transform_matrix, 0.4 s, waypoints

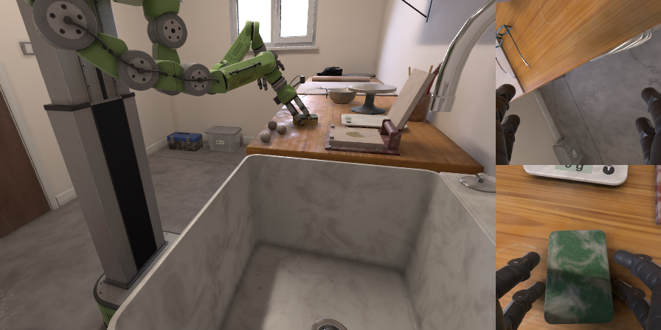R 569 339 887, 60 13 -79, 21 -98 0, 76, tips 18 -47 147, 18 45 147, -18 45 147, -18 -45 147. L 366 645 1007, 25 52 -82, -43 -70 -57, 126, tips 18 74 147, 18 -74 147, -18 -74 147, -18 74 147. Camera 671 -689 1144, -29 86 -42, 95 31 -3
right matrix: 0.770 0.213 0.601 0.569 0.165 -0.977 0.135 0.339 0.616 -0.005 -0.787 0.887; gripper: 0.076; thumb: 0.018 -0.047 0.147; index: 0.018 0.045 0.147; middle: -0.018 0.045 0.147; ring: -0.018 -0.045 0.147
left matrix: 0.867 -0.434 0.246 0.366 -0.496 -0.699 0.515 0.645 -0.052 -0.569 -0.821 1.007; gripper: 0.126; thumb: 0.018 0.074 0.147; index: 0.018 -0.074 0.147; middle: -0.018 -0.074 0.147; ring: -0.018 0.074 0.147

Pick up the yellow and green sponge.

right matrix: 0.769 0.214 0.602 0.569 0.165 -0.977 0.137 0.340 0.618 -0.005 -0.786 0.888; gripper: 0.056; thumb: 0.018 -0.035 0.147; index: 0.018 0.033 0.147; middle: -0.018 0.033 0.147; ring: -0.018 -0.033 0.147
left matrix: 0.867 -0.434 0.246 0.366 -0.496 -0.699 0.515 0.645 -0.052 -0.568 -0.821 1.006
